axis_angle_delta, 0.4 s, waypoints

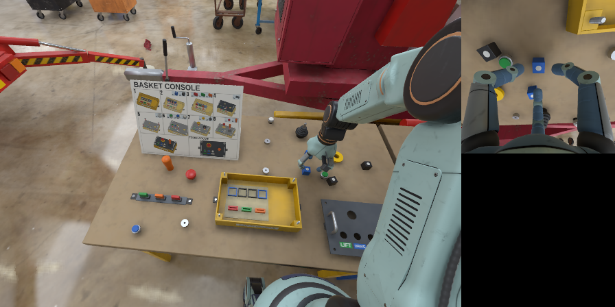R 463 -49 69, 0 -1 -100, 57 82 0, 52, tips 0 -34 147, 29 17 147, -29 16 147. Base. Camera 41 217 701, 57 5 -82, 10 -100 0

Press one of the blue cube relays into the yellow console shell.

position: -0.2 0.1 -4.0; rotation: 0.70 0.07 0.71 0.7; gripper: 5.2; thumb: 0.0 0.0 0.0; index: 0.0 0.0 0.0; middle: 0.0 0.0 0.0
base: 0.0 0.0 0.0
